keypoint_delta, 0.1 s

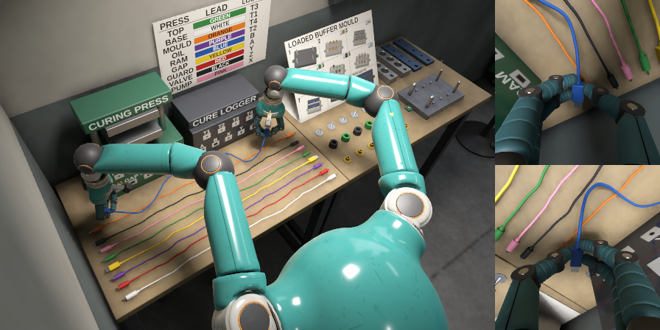R 107 943 895, -4 100 3, -99 -4 10, 8, tips 0 -14 145, 12 10 146, -12 11 146. L -351 954 585, -6 100 2, -4 2 -100, 8, tips 0 15 144, 12 -8 146, -12 -12 146. Base. Camera 1025, 4 78 62, 100 -5 0

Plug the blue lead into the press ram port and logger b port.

R479500486491500502506500494t500518492i500487494m500486494 L508500503498500511504500495t500484492i500514494m500512494 B500500500
